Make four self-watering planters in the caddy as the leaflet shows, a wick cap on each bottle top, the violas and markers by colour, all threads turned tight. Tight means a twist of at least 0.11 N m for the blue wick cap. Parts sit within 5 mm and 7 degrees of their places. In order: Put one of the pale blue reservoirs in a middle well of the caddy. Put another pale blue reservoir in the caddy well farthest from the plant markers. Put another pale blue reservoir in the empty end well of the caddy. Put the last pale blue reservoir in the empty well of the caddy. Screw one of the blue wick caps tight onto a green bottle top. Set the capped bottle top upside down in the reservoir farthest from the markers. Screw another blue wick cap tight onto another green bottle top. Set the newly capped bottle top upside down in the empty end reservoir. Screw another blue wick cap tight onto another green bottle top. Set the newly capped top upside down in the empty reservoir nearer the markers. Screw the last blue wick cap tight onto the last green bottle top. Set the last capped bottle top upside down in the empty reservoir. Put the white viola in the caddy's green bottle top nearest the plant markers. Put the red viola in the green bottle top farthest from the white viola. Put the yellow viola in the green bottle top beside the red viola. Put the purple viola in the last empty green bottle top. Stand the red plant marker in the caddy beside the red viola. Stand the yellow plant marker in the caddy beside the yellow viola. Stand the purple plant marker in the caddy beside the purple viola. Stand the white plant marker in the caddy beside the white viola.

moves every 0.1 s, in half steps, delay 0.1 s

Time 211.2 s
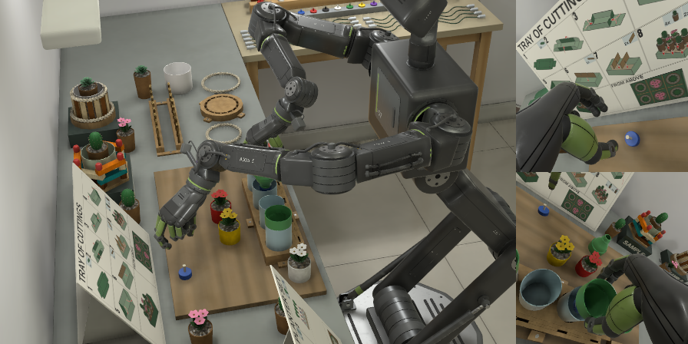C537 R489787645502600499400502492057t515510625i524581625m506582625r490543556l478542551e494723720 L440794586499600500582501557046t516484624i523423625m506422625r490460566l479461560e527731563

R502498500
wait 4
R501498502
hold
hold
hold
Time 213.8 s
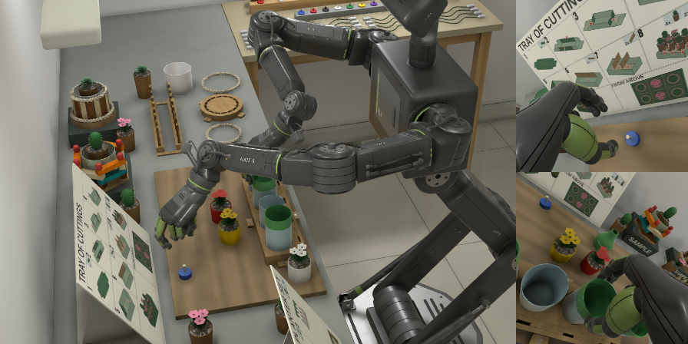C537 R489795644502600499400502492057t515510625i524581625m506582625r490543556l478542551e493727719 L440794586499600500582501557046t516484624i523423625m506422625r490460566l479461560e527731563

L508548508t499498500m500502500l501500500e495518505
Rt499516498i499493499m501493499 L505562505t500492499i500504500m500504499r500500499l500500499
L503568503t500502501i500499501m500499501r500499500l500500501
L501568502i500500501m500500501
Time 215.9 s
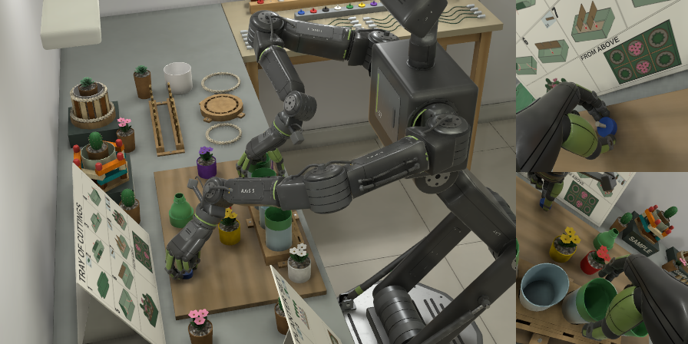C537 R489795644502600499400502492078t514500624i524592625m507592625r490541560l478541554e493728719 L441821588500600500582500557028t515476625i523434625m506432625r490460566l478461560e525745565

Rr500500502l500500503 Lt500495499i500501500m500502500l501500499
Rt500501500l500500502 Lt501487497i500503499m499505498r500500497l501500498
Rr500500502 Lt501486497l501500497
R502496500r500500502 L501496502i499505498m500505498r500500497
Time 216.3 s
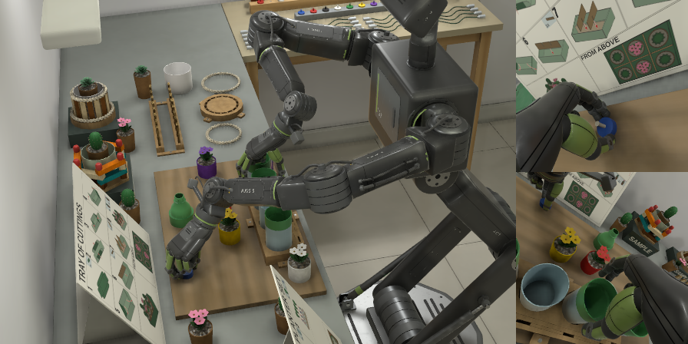C537 R489795644502600499400502492077t515501624i524592625m507593625r490541562l478540557e493728719 L441821588500600500582500557025t515474624i524434625m506433625r490460565l479461559e525745565

R501484502r500500502l500500501 L500484508500502500500t501487497i499507498m500507498r500500497l501500497e497488505
R500470506r500500502 L500468518t501485496i499508497m500508497r500500497e494480507
R496452516 L497450538500502500500i499508498r500500497l501500497
R489438526500502500500 L494434558500504500500t501484496r500500497
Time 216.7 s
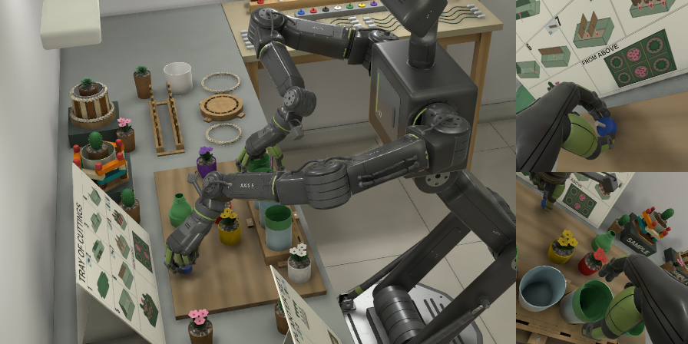C537 R488791645502600499400502492076t515501624i524592625m507593625r490541565l478540559e493726720 L441816590500600500583500556024t516473624i524435625m506433625r490460561l480461556e524742565

R482430541500504500500r500499501l501499501 L492428572500506500500m500508498l500500498
R477424552500504500500 L488426580500506500500r500499497l500499498e480466547
R475424560500504500500 L488438588500506500500e480470555
R474430564502504500500 L487452592500506500500e478484563
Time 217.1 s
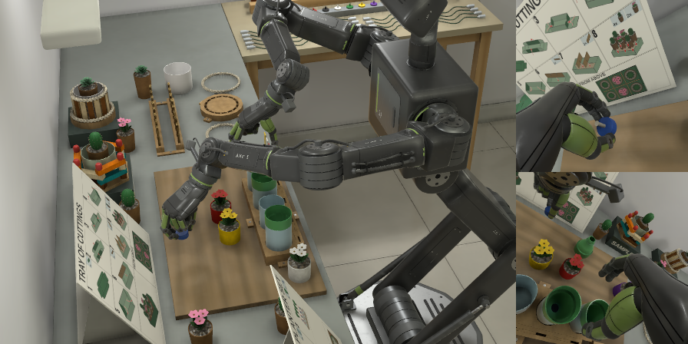C537 R484775654502600499400502494076t515501624i524592625m507593625r490540566l479539560e497719730 L439802606500600500585500552024t516473624i524435625m506433625r491460558l479460553e521735572

R471442567501506502500 L488470598500506500500r499499499l500499499e475494574
R468456570500506502500 L487486602500506500500e478504581
R464472578500506500500 L486496597500508502500
R463486581502506500500 L488504588r500499499l500499499e486532571
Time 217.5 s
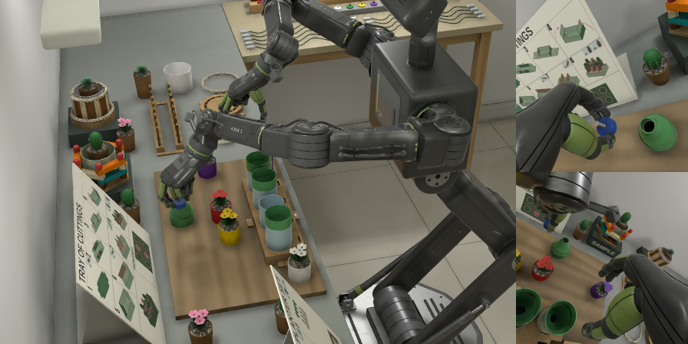C537 R477764670501600499400501498076t515501624i524592625m507593625r490540566l479539560e504716746 L436796628500600500588500548024t516473624i524435625m506433625r490459557l479459552e517733588

R466494578501506502500 L493508560502504500500e490542549
R470496569501506502500 L498508534e494534532
R477498550 L501504511r500498499e496518516
R486498532502502500500
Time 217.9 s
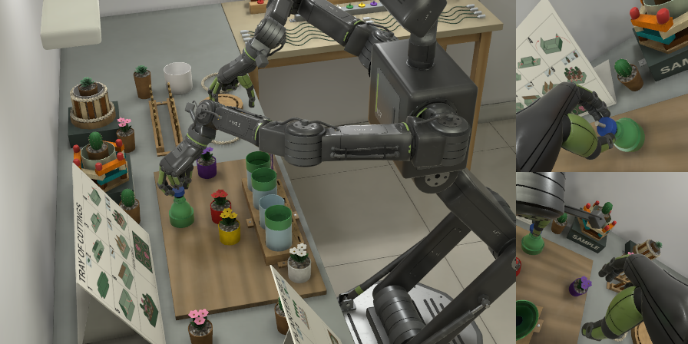C537 R469763687501600500400501503076t515501624i524592625m507593625r490540566l479539560e512720760 L434798640500600500589499546024t516473624i524435625m506433625r490458556l478458551e515740599

R495498513
L502498499
R502498499
hold
hold
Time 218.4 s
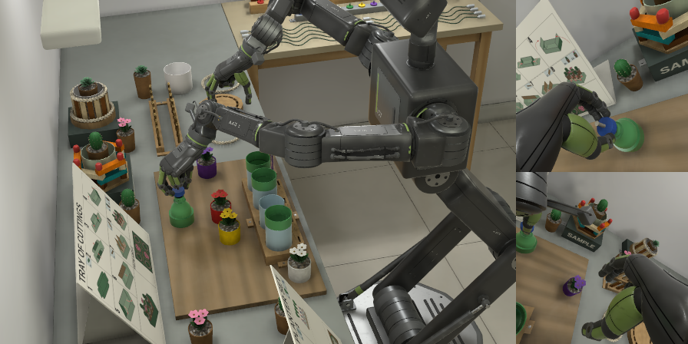C537 R468763690501600500400501503076t515501624i524592625m507593625r490540566l479539560e514721763 L434798640500600501589500546024t516473624i524435625m506433625r490457556l478458551e514740599

hold
hold
R503498497 L503496497
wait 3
L504500499
L504504499
L502506499e499516504
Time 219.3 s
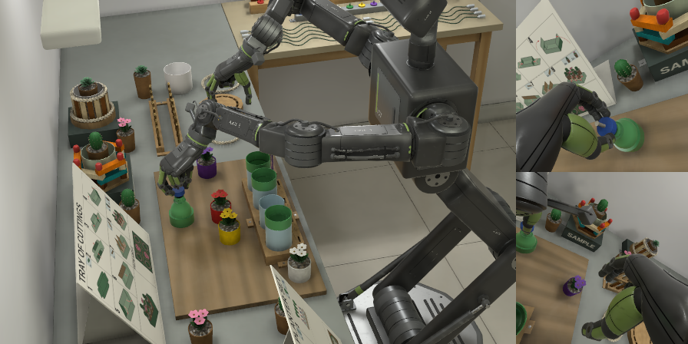C537 R468763689501600500400501503076t515501624i524592625m507593625r490540566l479539560e514721762 L434798640500600501589500546024t516473624i524435625m506433625r490457556l478458551e514740599

Re502494500 L502506499e499522504
R503496497 L502506499e499520504
L502506499e499514506
L504510499e499518506
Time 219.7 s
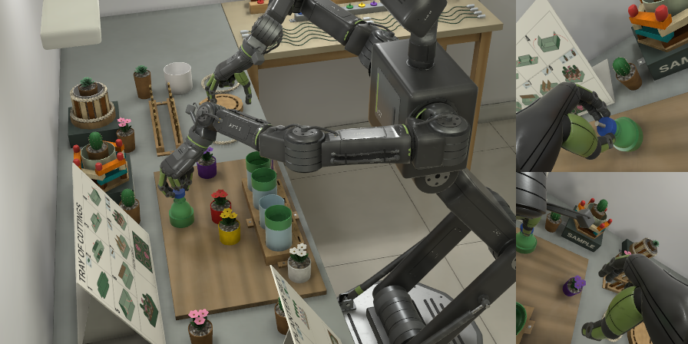C537 R468763689501600500400501503076t515501624i524592625m507593625r490540566l479539560e514720762 L434800640500600501589500546024t516473624i524435625m506433625r490457556l478458551e514743599

L502504499e499516504
L504506499e499514504
hold
L502498499
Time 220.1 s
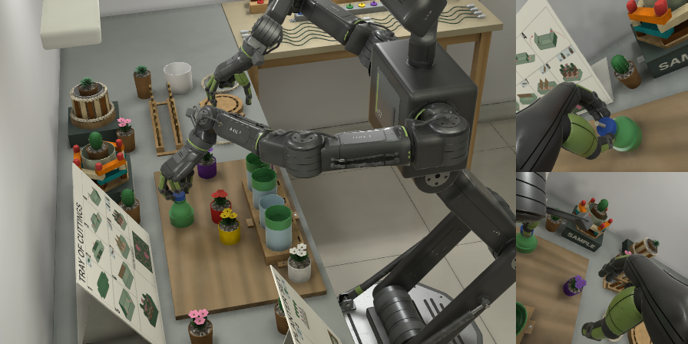C537 R468764689501600500400501503076t515501624i524592625m507593625r490540566l479539560e514720762 L434802640500600501589500546024t516473624i524435625m506433625r490457556l478458551e515746599

hold
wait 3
L502502499
L502506499
L503508497t501483496i498509498m500509497
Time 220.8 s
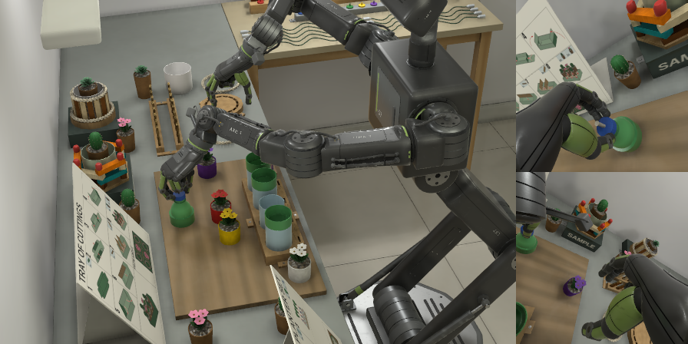C537 R468763689501600500400501503076t515501624i524592625m507593625r490540566l479539560e514720762 L434802640500600501589500546024t516473624i524435625m506433625r490457556l478458551e515747599

R502498499 L503508497498508500500t501481494i498510497m500510496
L503510497498540500500t502478493i498511497
L503510497500572498500t502476493m499511496
L505510497500590498500
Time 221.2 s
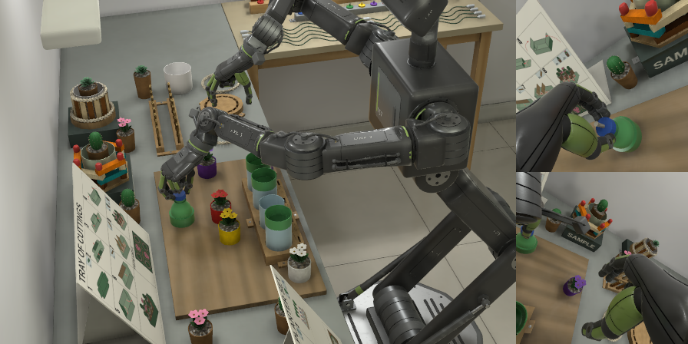C537 R468763689501600500400501503076t515501624i524592625m507593625r490540566l479539560e514720762 L434802640500600500594500534023t516474624i523436625m506434624r490457556l478458551e515747596

L505510497500594500500
L505512497498592500500
L503512495498586500500
L503510495500554500500t500477492
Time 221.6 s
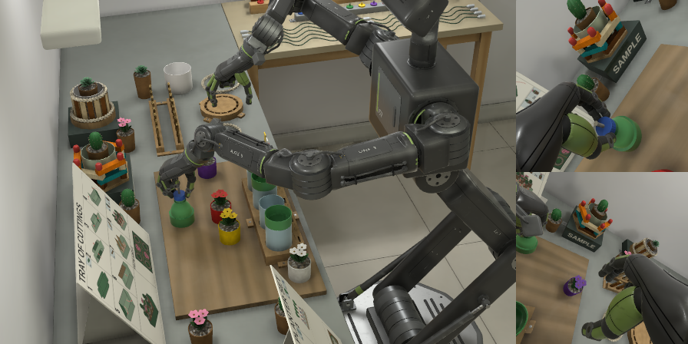C537 R468763689501600500400501503076t515501624i524592625m507593625r490540566l479539560e514720762 L435803641500600500595500468023t517473624i523436625m505435624r490457556l478458551e517751584

L501510494502520500500
hold
L503510497
Rt500495500i500505500m500505500 L503508497t498477493m501510497
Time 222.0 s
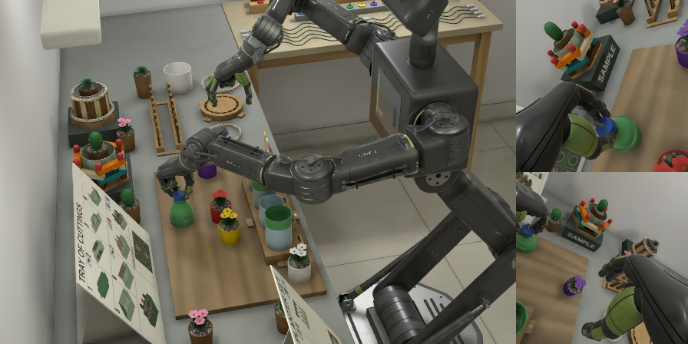C537 R468763689501600500400501503076t515501624i524592625m507593625r490540566l479539560e514720762 L435802640499600501584501446023t517473624i523436625m505435624r490457556l478458551e518753584

R500496498 L503496497
L503478497
R502496499 L503452497500490500500
Ri500501500 L505428497502476500500t501484496i499507498m499508497
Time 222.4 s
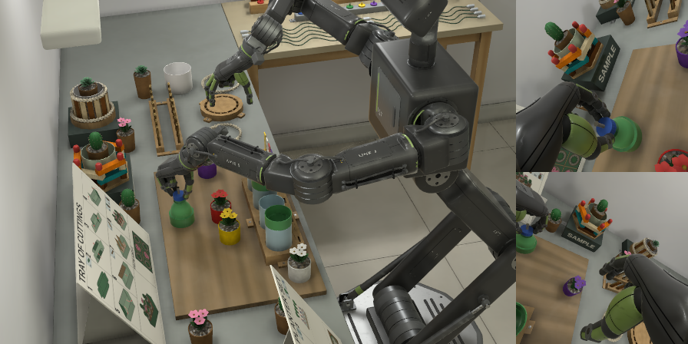C537 R468763689501600500400501503086t515496624i524597625m507597626r490540566l479539560e514720762 L435801640500600500584500446024t514473624i523436625m507433625r490457556l478458551e518752583

L511420497508458500500t503484496
Re500500500 L518424494513442497500e504450484
L523430489519430497500t503483495m500509496
L530436487528424497500t502484496m500508497
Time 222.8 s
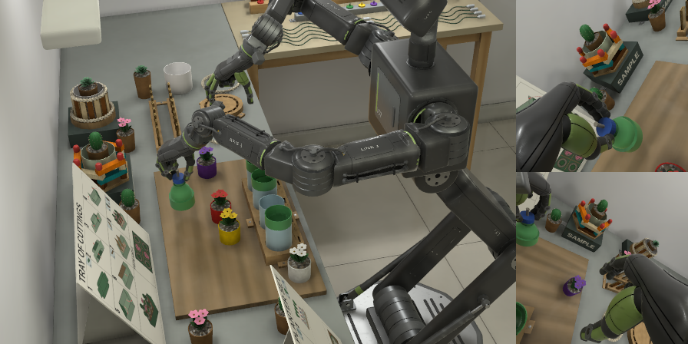C537 R468763689501600500400501503087t515496624i524598625m507597625r490540566l479539560e514720763 L436786640500600505596501473024t514474624i524436625m506434625r490457556l478458551e518742580

L537440485537424493500t502483495i499508497
L544442482542426490500t502480494i498509497m500509496
L546444481545426485500t502478494i498510497m500511496e513480474
L546444483546428481500t503477493e511478480
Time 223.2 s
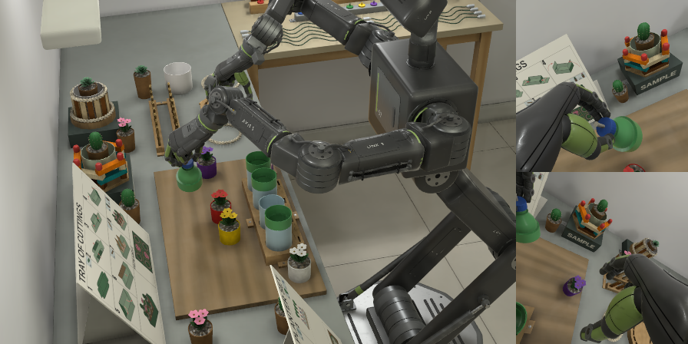C537 R468763689501600500400501503087t515496624i524598625m507597625r490540566l479539560e514720762 L444773637496596529596495529024t514474624i524436625m506434625r490457556l478458551e521737573

L546444483546432474500i499511497e510484484
R502496499 L546446483547436469500e510490484
R504490491494500500500 L546450483550438465500e507490487
R507484479484500498500 L546452483551440461500
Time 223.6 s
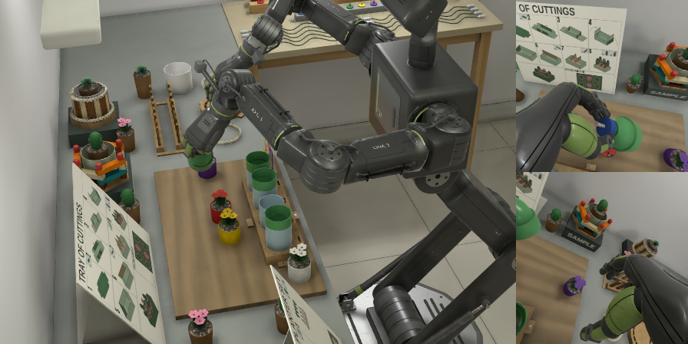C537 R468763689501600500400501503087t515496624i524598625m507597625r490540566l479539560e514720762 L453760634490583555566464566023t515473624i524436625m507434625r490457556l478458551e524733568

R510474469468500494500 L546462481550444455500
R512464462453498490500 L546470483551450451500
R512462460435498486500 L545482485554456448500
R510462459424500483500 L545492486555460444500
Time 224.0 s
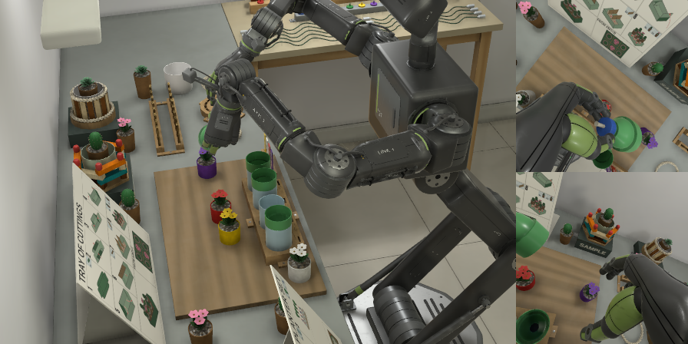C537 R470758682505597478400505502087t515496624i524598625m507597625r490540566l479539560e516723765 L462751631484562577518426564023t515473624i524436625m507434625r490457556l478458551e526734564

R511466457419500484500 L545500485556464442500
R511474455418498483500e535546540 L545504485556470440500e523550467
R514486454416498483500 L545506485557474438500e524554469
R514496454418500483500 L545504485557480438500e532546465
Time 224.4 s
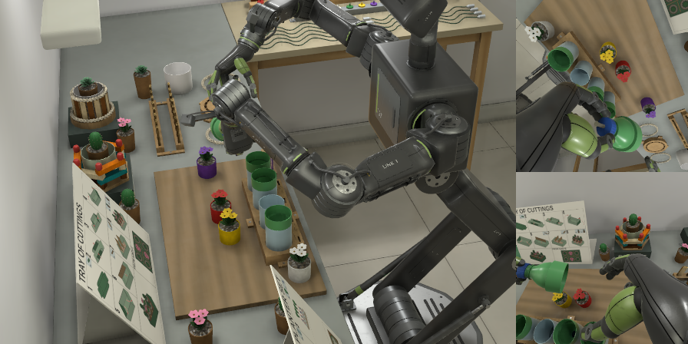C537 R472750671515567428401516494087t515496624i524598625m507597625r490540566l479539560e523732774 L471750628482536591468410529023t515473624i524436625m507434625r490457556l478458551e530743557

R513506456423500485500 L541504485554486441500e533542467
R512510460433500487500 L534502488548490448500e528550478
R510508469449500489500 L527502492537494460500e519546488
R507504479467500494500 L518502494525496473500e515528491
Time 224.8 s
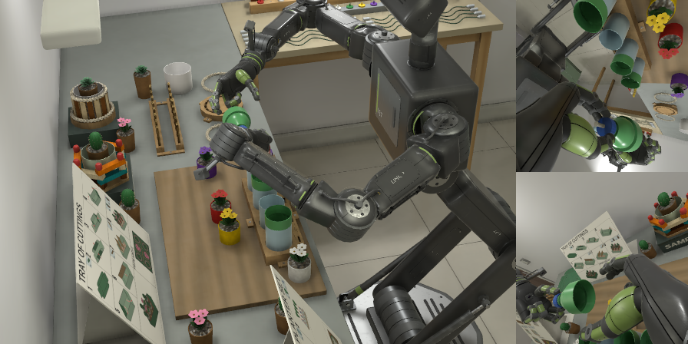C537 R474748661520516403403520483087t515496624i524598625m507597625r490540566l479539560e526741777 L480750626480509598429430492023t515473624i524436625m507434625r490457556l478458551e536753550

R507500489482500498500 L511500499t503480494i498509497m499510496e507512496
L506498500503500497500t503484496i498508497m500508497
hold
hold
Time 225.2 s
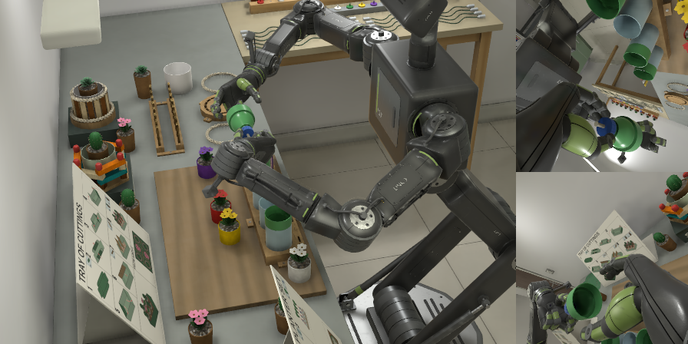C537 R475749658521499402404520479087t515496624i524598625m507597625r490540566l479539560e525745776 L482750625479501598421441483024t516474624i524436625m506434625r490457556l478458551e539757549

hold
hold
hold
R501502486498498500500t500505500i500495500m500495500
R501506471496496499500
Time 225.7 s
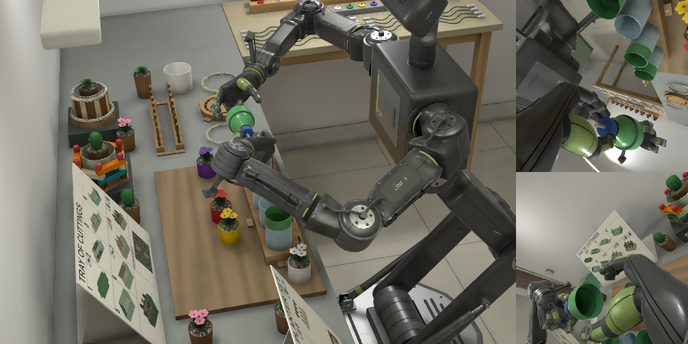C537 R475749658521500402404520480087t515496624i524598625m507597625r490540566l479539560e525745776 L482750625479501598421441483024t516474624i523436625m507434625r490457556l478458551e538757549

R503506455496496499500t500505500i500495500
R507504448496498499500t500505500i500495500m500495500
R509500455t500505500i500495500m500495500
R508496469t500505500i500495500m500495500
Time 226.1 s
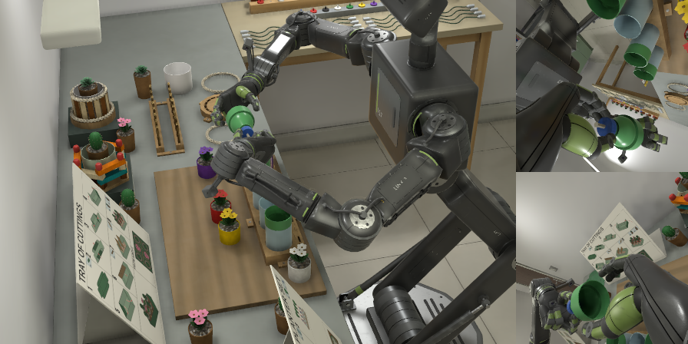C537 R475750650523497403405520476075t515502624i524592625m507592625r490540566l479539560e519754770 L482750625479501598421441483024t516474624i523436625m507434625r490457556l478458551e538757549

R508496484t500505500i500495500m500495500
R505498495t500505500i500495500m500495500 Lt500484496i499507498
Rt500504500i500495500m500495500
Rt500499500i500495500m500495500
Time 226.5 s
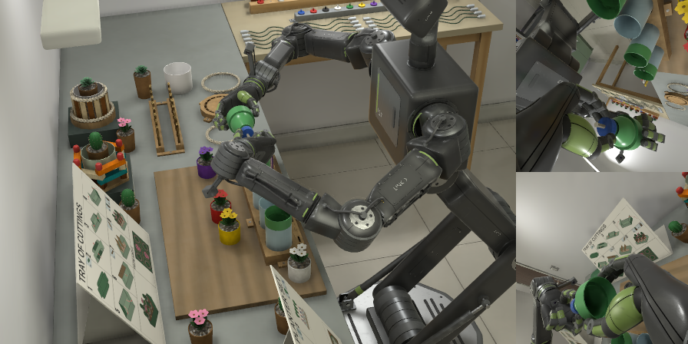C537 R476750645523496403405520477063t515508624i524585625m507586626r490540566l479539560e516759767 L482750625479501598421441483024t516474624i524436625m507434625r490457556l478458551e538757549

Rt500505500i500498500m500498499
Rt501513500i499496500m500496499r500500497l500500498
Rt501519499i499495500m499495499l501500497
Ri499494500m499494499r500500497
